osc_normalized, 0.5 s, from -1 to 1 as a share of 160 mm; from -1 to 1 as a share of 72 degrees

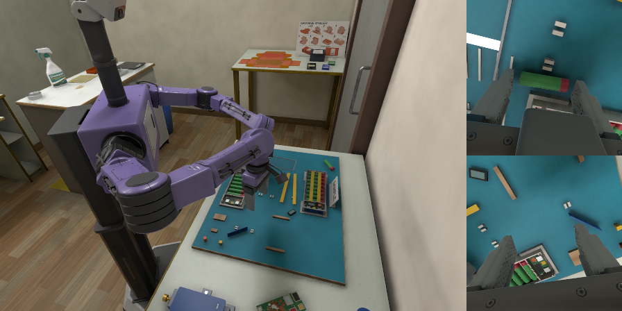R 446 -289 132, 1 0 -100, -70 -71 0, 73. L 532 -48 40, 0 0 -100, -40 -91 0, 75. Base. Camera 292 -845 723, 12 80 -59, 98 -19 -5

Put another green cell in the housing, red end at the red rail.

[0.000, 0.000, 0.000, 0.000, 0.000, 0.000, -0.56, 0.001, -0.002, 0.000, 0.007, -0.001, 0.000, -0.11, 0.000, 0.000, 0.000]
